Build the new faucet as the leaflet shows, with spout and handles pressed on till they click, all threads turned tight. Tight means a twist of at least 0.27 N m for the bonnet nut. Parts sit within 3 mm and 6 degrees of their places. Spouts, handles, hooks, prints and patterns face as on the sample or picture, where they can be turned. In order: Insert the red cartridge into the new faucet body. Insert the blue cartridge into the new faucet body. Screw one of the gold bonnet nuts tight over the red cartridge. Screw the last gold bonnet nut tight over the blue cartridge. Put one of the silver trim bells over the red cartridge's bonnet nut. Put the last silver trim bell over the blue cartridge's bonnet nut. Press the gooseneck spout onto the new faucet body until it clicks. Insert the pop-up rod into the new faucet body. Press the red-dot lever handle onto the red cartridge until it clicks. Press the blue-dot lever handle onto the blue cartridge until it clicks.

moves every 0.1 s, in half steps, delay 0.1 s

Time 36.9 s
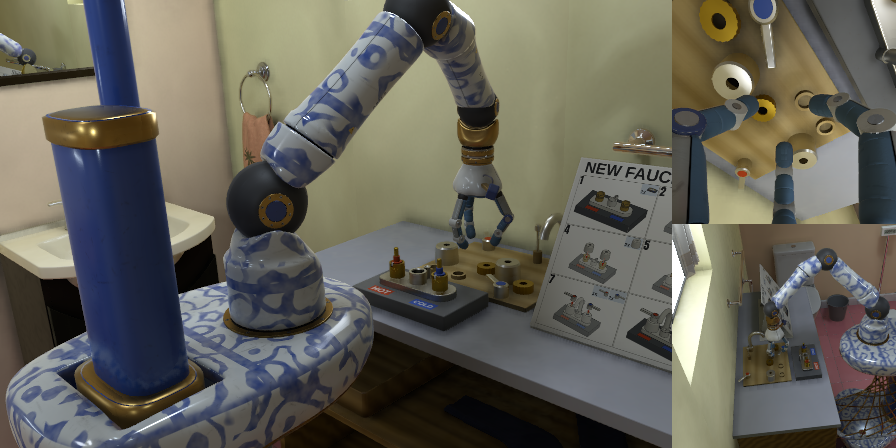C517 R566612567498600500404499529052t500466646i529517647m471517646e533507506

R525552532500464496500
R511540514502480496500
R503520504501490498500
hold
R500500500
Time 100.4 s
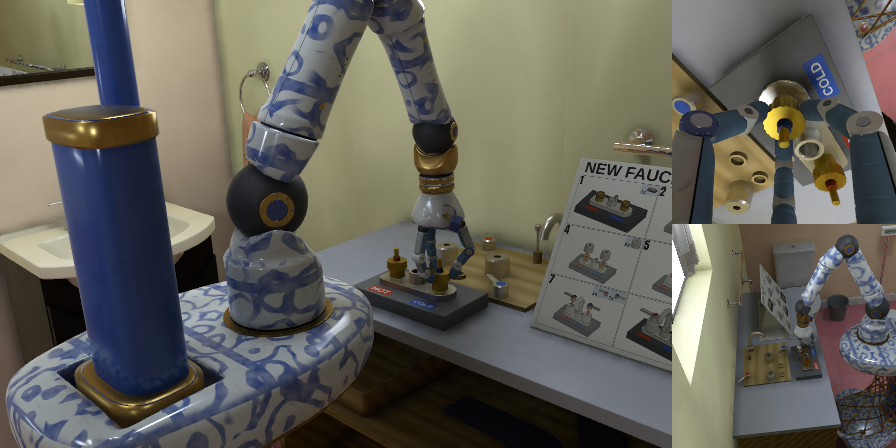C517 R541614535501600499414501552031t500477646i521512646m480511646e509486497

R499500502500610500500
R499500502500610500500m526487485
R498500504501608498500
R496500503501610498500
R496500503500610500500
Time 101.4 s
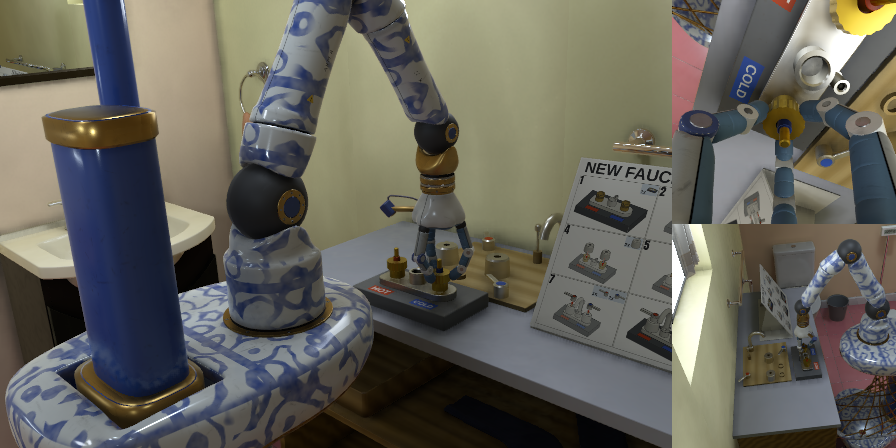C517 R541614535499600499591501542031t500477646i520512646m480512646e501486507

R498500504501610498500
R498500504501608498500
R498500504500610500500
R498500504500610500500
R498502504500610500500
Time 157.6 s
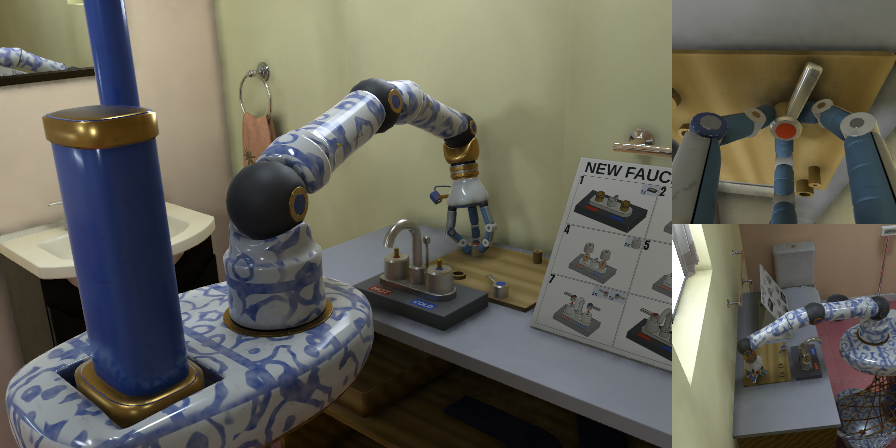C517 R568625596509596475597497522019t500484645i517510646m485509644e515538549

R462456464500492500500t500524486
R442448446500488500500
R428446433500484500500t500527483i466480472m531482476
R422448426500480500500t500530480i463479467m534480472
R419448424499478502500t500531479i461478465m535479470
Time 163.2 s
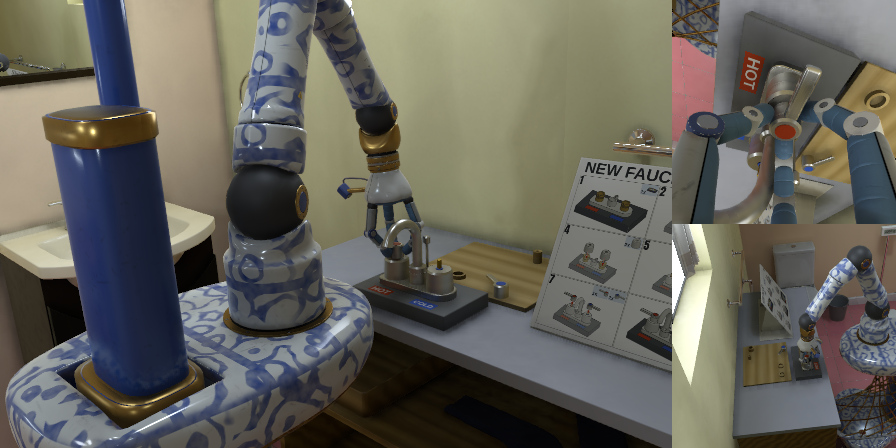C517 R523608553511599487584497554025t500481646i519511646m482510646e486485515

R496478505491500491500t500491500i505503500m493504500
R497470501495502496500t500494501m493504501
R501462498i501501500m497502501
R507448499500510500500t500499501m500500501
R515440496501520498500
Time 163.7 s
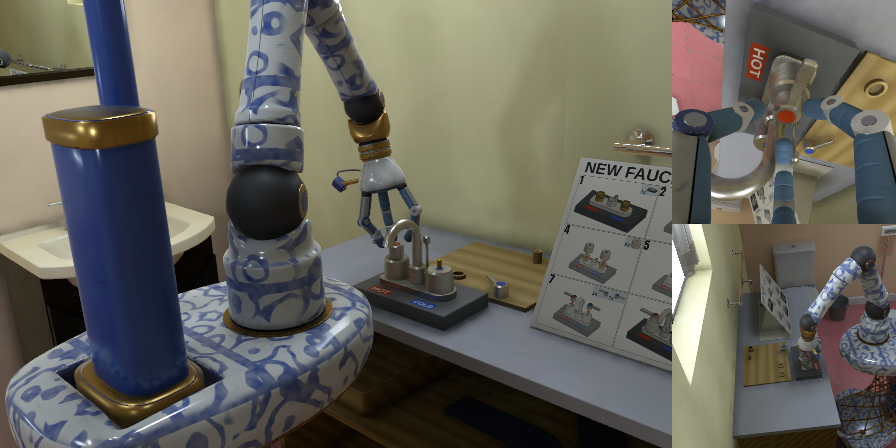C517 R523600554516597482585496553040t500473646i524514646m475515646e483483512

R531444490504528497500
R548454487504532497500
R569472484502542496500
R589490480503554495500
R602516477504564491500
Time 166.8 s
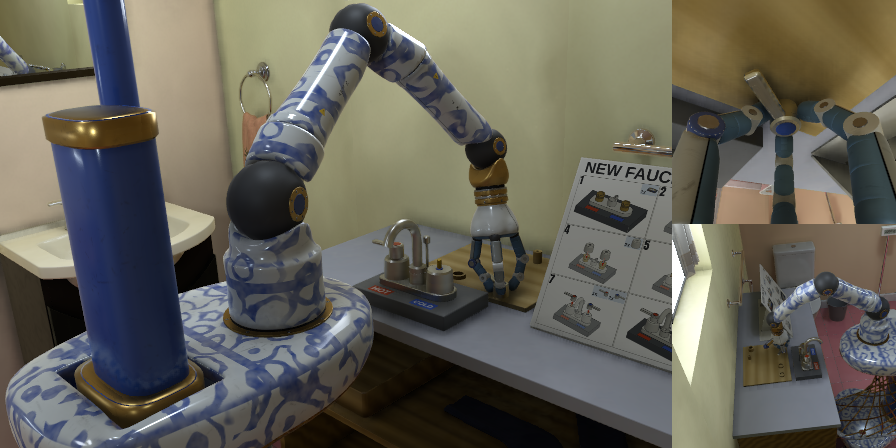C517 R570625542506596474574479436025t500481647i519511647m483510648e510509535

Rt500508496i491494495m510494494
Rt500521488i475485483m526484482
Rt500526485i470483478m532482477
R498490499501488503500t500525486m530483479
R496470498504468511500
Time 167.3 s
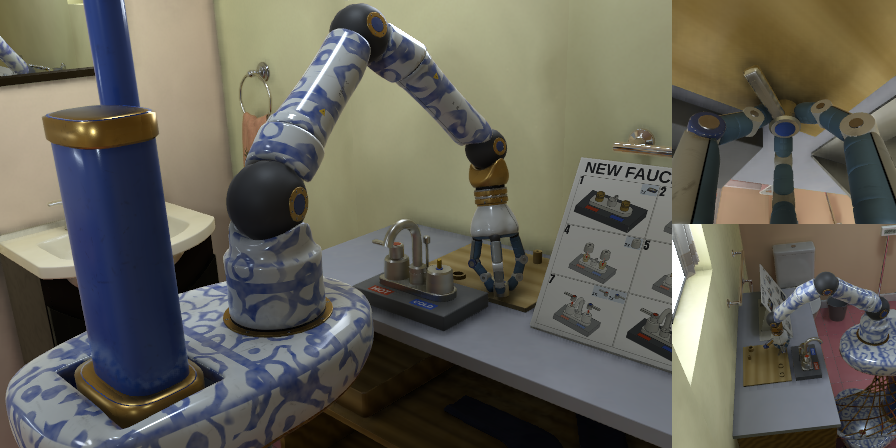C517 R570625542506597475576479439020t500482646i516509646m485508645e510509535

R494458495505444518500m529484480
R490456493507422523500t500527484i468482476m533482476
R485460495509410524500t500530481i465480471m536480471
R483466494509406522500t500532478i462478466m538479466
R482470491509404522500
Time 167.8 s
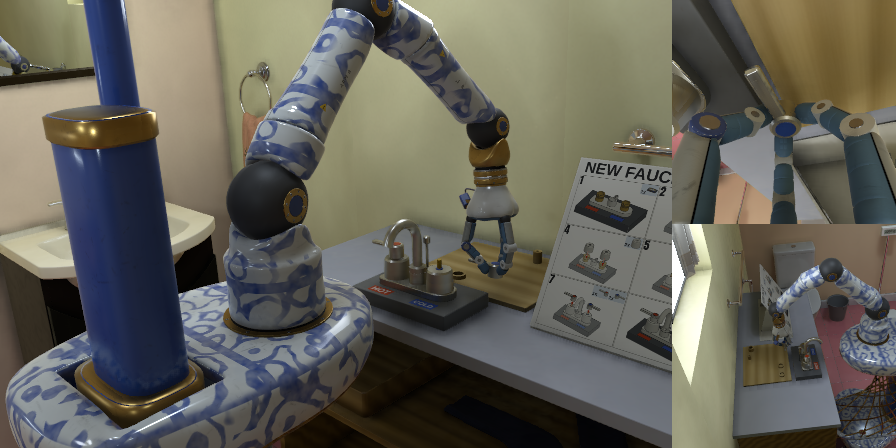C517 R566614541501599484600499505019t500483645i516510646m485508645e512498521

R481474493512406521500
R479476492514406518500m538479467
R477478492515404516500
R477480492515404514500
R479482492515406511500
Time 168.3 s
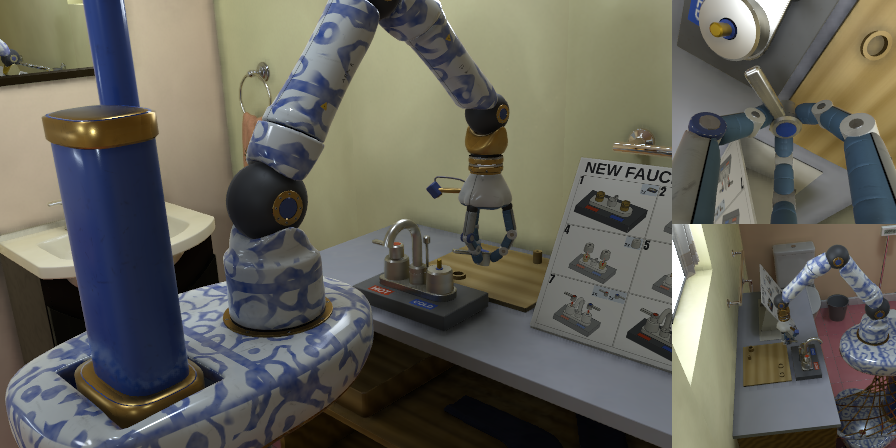C517 R560608540495600495558507581019t500483645i516510646m485509645e514491506

R477482492516406508500
R476484491519404507500
R476484491520404505500
R476486491521404503500
R473486492521406501500
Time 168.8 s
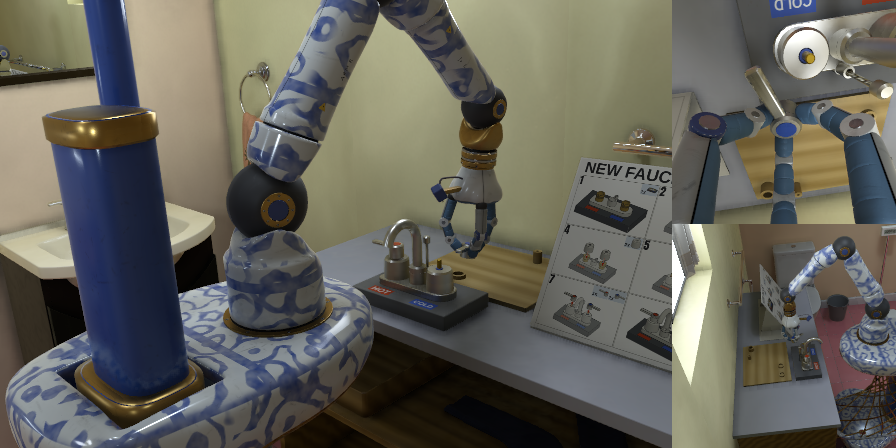C517 R554604538490599505472492596019t500483645i516510646m485509645e513487494

R471486491522406500500
R468488489521408497500
R464490487522408495500
R464492487523414493500
R466500488523426493500
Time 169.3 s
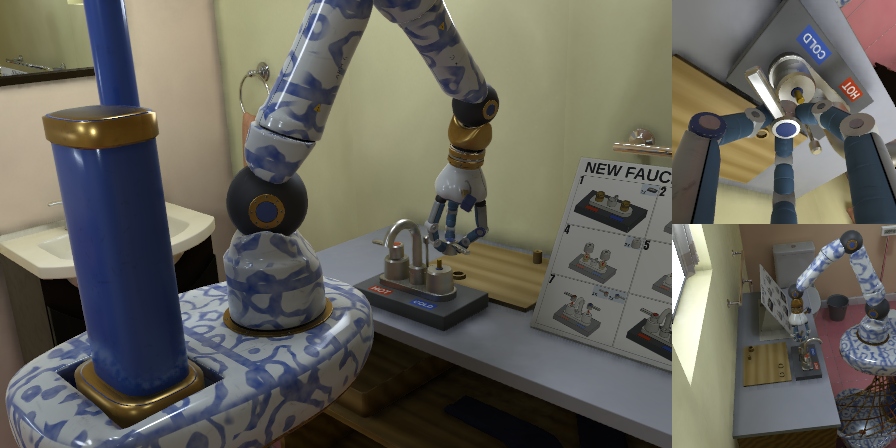C517 R544601535484598515410480538019t500483645i516510646m485509645e510484484

R473504492515448496500
R488502497507476499500
hold
hold
hold
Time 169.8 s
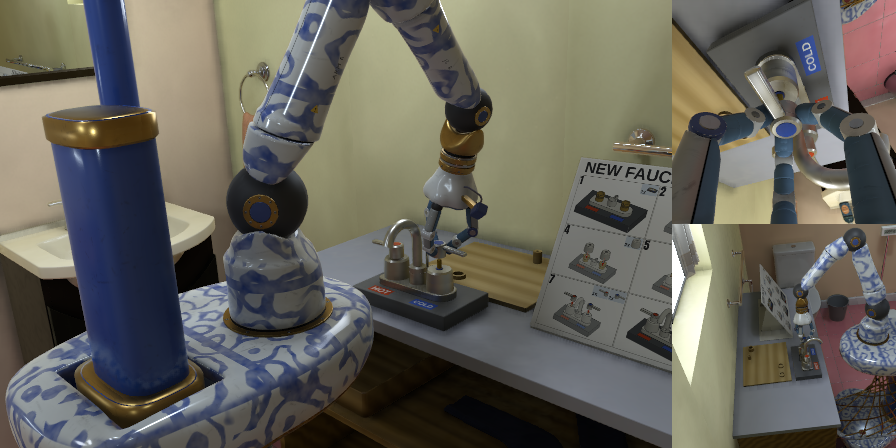C517 R541601534482597519403479514019t500483645i516510646m485509645e509484482

R500500500495502496500
R501504503494502490500t500531480i462477465
R499504506494500490500
R500504504493500492500
R501506503
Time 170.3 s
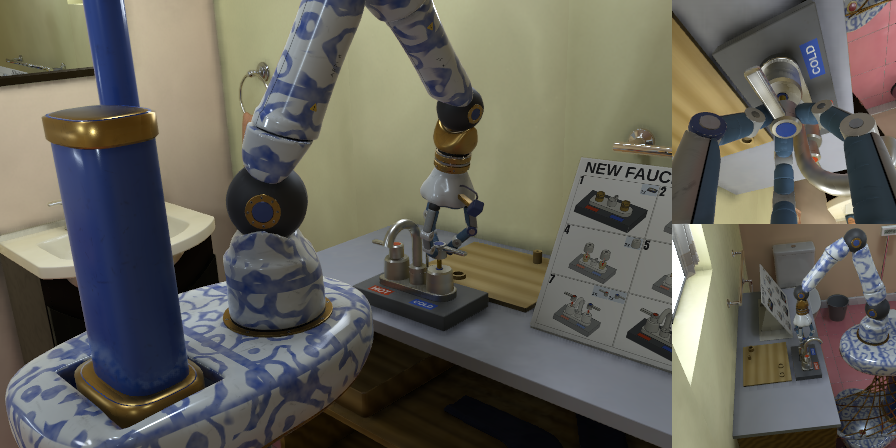C517 R541602535488598514402486516019t500483645i516510646m485509645e508483484

R499510502499500497500
R500510500
R501508498
R501508498
R500510500
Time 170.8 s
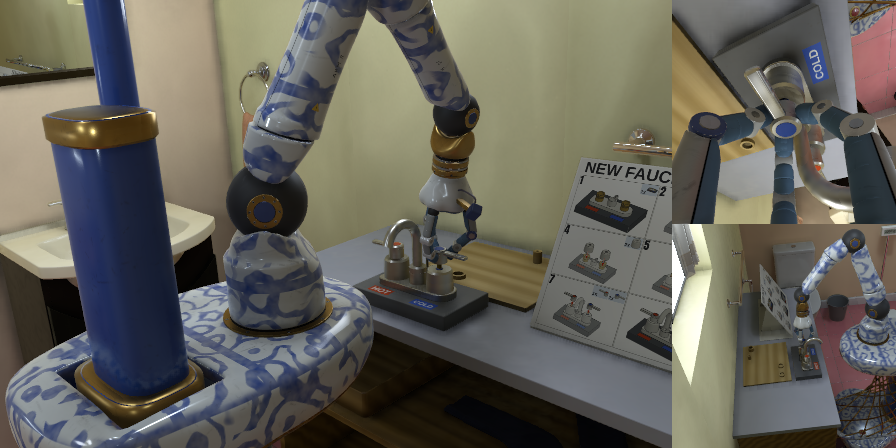C517 R541605535489599513402487516019t500483645i516510646m485508645e509484485

R500510500
R500510500m538480468
R500508500
R500508500
R500510500
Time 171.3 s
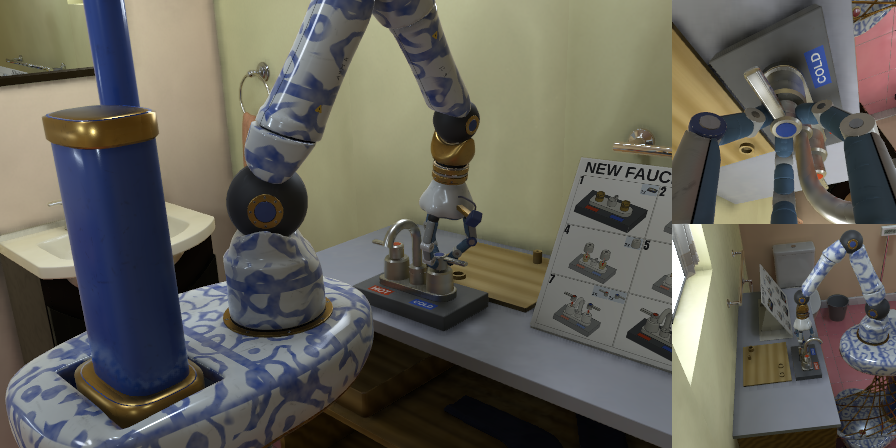C517 R541607535489599513402487516019t500483645i516510645m485509645e511485486

R500514500
R500516500
R500520500t500531480i463477468m538478466
R500524500
R500526500
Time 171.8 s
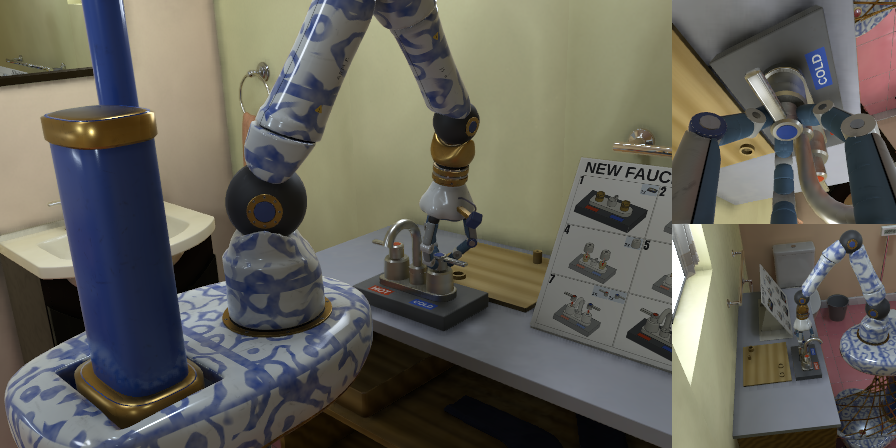C517 R541608535490599513402488516019t500485644i516511645m485509645e512485486

hold
R502500501
R500500500
hold
hold
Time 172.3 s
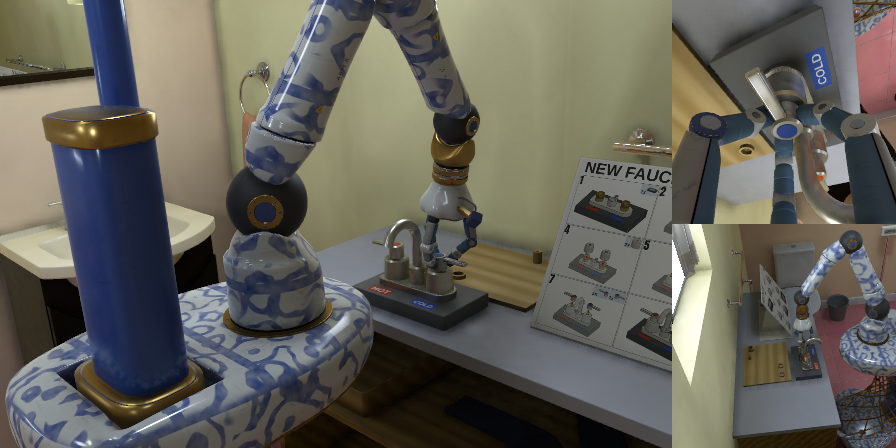C517 R541608535490599513402487516019t500484645i516511645m485508645e511485486

hold
hold
R500502500
R500500500
R500498500
R500496500
hold
Rt500531479i462478467
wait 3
Re489496515
Re482494525
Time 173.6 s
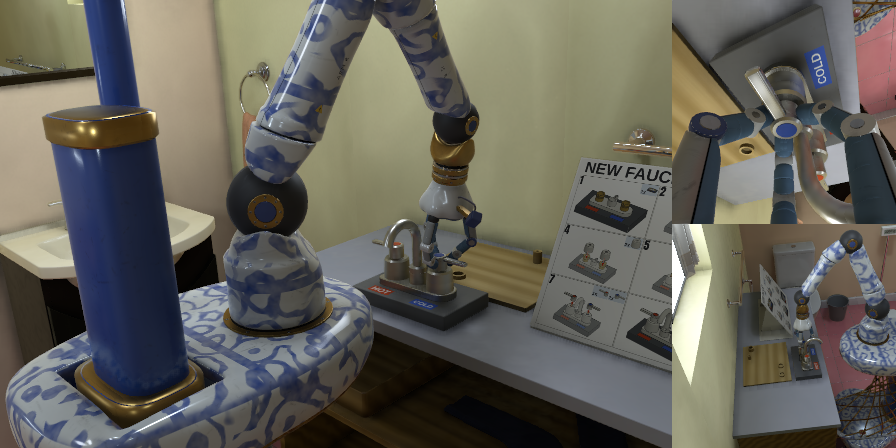C517 R541607535489599513402487516019t500484645i516511645m485509645e510485487

Re483494523
R500500500t500517491i478487487m522487486
R500502500t500501500i499500500m501500500
R500504500t500499500i501500500m499500500
R500504500503502504500t500499500i501500500m499500500
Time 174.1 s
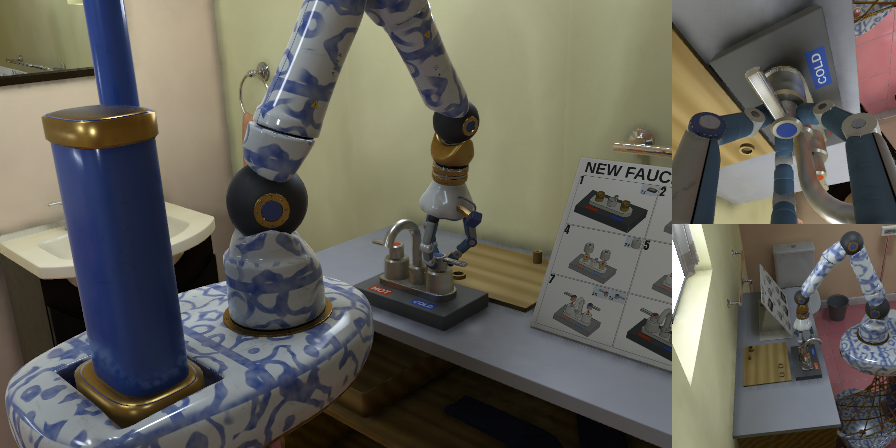C517 R541608535489599513402487516023t500482646i518512646m483510646e508484490

R501500498506502505500t500498500i501500500m499500500
R502496496508500506500t500498500i501501500m499501500
R502490496506500505500t500490500i508504500m492505500
R504482497505500504500t500484500i514507500m485509499
R502476496503500504500t500481501i516509501m482511500
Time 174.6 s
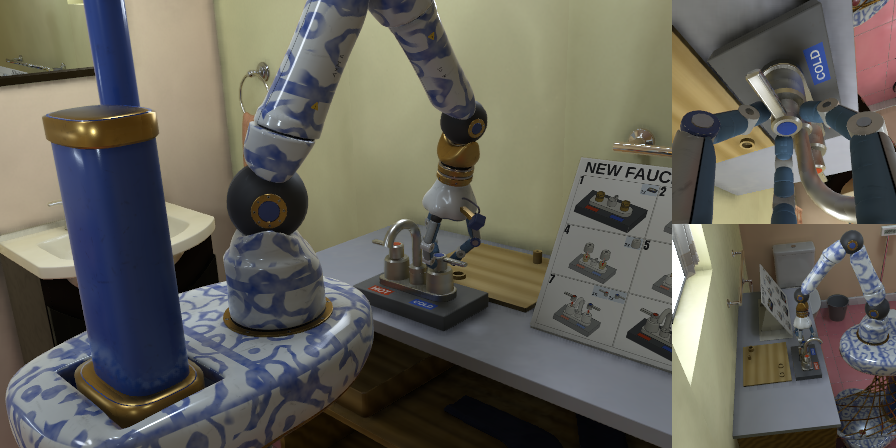C517 R542605535485597519403482516040t500472646i525515646m476514646e509484487

R501470498t500481501i517509500m483510500
R500460500501504498500t500486500i511506500
R499448497502510492500t500492500
R501430494502520481500
R502410490506532468500
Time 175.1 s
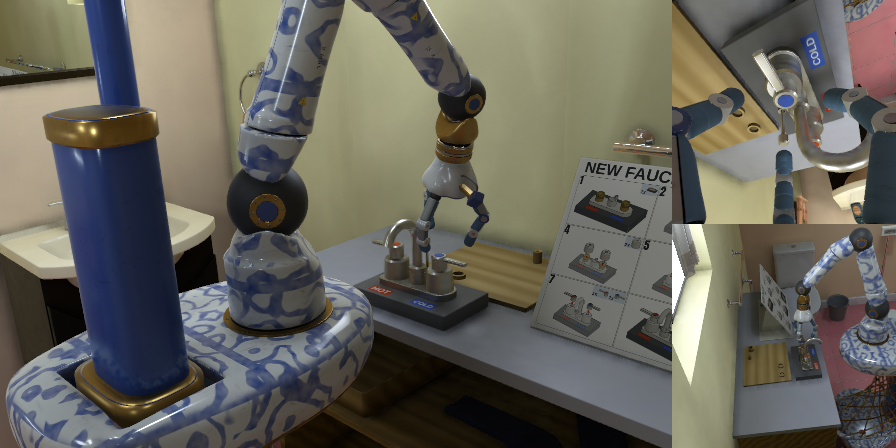C517 R542592534494598521404489524078t500452646i541524646m459524646e494479485

R507400486510542460500
R512400479514546456500i501500500
R519404474518544458500
R524412469520538463500
R525432470517528473500e426516478
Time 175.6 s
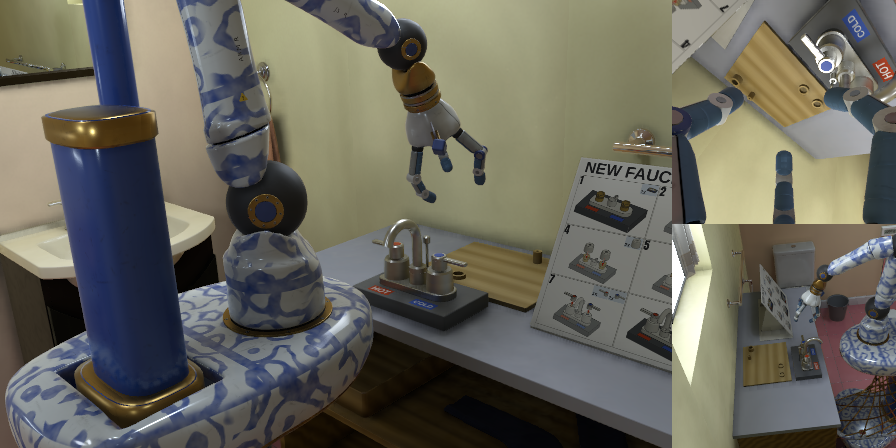C517 R548565528540587528422516560079t500452647i541524646m459524646e453478481

R521462475510518483500e468508474
R518482482504508491500
R508494493502502496500
hold
hold
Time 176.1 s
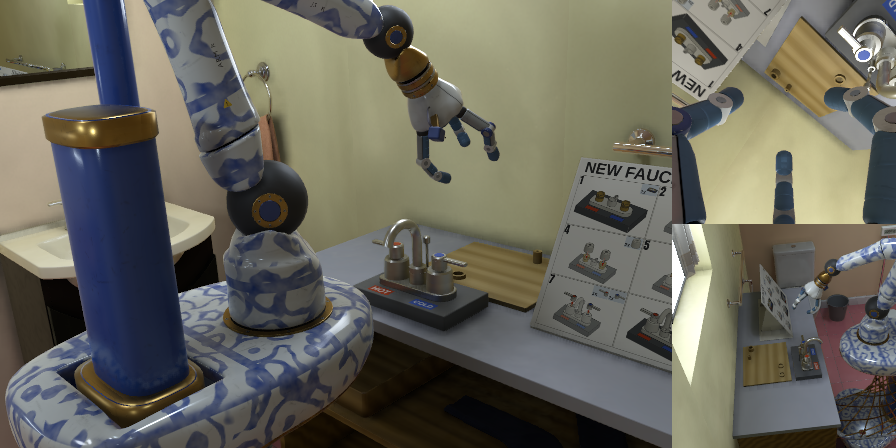C517 R551560524550582529429519567079t500452647i541524646m459524646e449480478

hold
hold
hold
hold
hold
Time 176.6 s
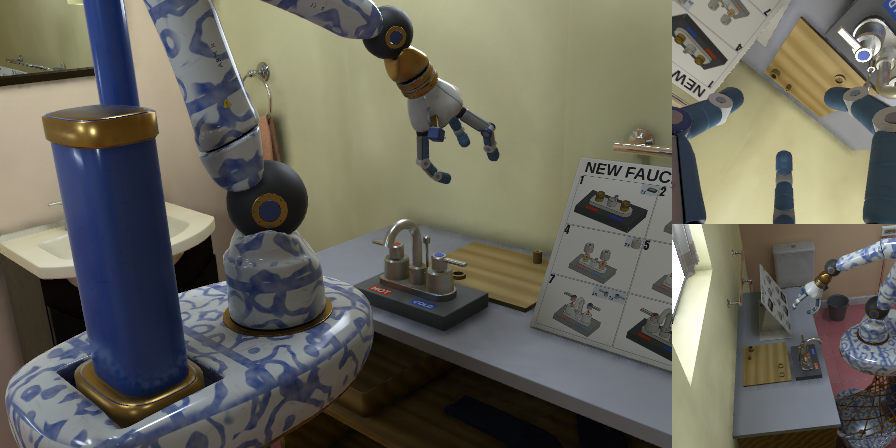C517 R551560524550582529429519567079t500452647i541524646m459524646e449480478

hold
hold
hold
hold
hold
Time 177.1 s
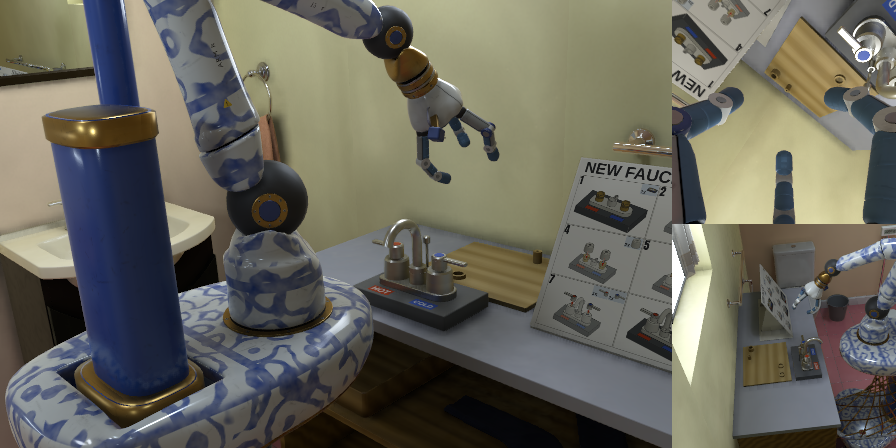C517 R551560524550582529429519567079t500452647i541524646m459524646e449480478

done
